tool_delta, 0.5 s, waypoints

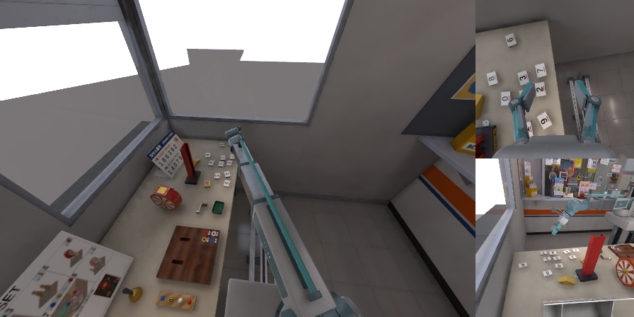R -1 670 831, 10 82 57, 98 3 -22, 70. Camera 1597, 0 68 73, 100 0 0

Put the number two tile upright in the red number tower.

R446439556506507485500
